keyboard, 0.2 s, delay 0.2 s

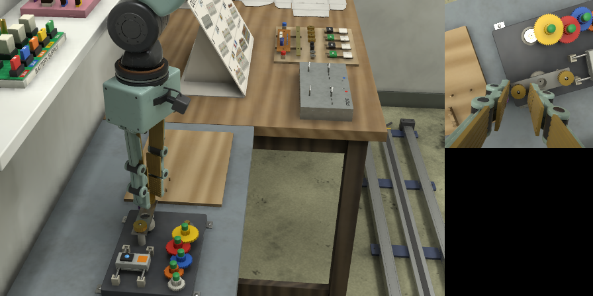R -143 677 934, -2 100 0, -50 -1 -87, 32. Base. Camera 759, 0 53 85, 100 0 0

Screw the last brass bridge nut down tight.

> e18 x20
